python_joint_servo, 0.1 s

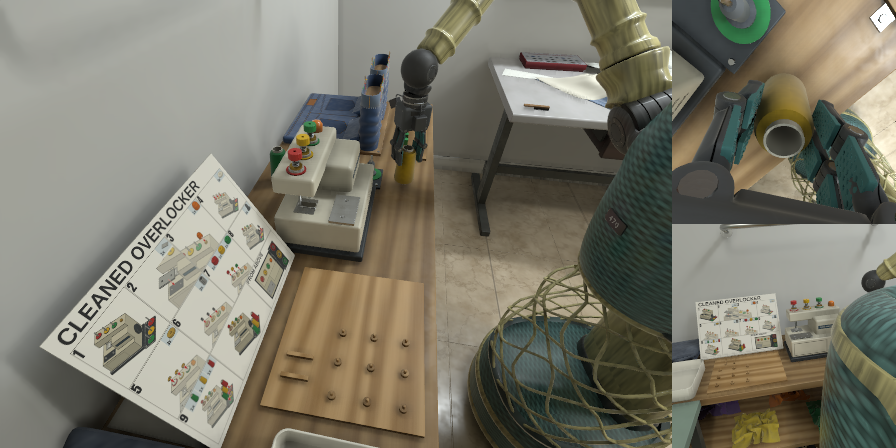R joints 155 37 14 124 -54 -51 110, 595 -305 100, -1 0 -100, -94 -33 0, 48. Torso joints 469. Base. Camera 750 582 617, 4 -75 -66, -100 -5 0
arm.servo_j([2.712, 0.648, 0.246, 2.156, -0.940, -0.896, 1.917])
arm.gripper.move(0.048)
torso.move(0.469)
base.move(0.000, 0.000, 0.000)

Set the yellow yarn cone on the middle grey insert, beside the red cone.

arm.servo_j([2.741, 0.659, 0.278, 2.092, -0.886, -0.988, 1.868])
arm.gripper.move(0.043)
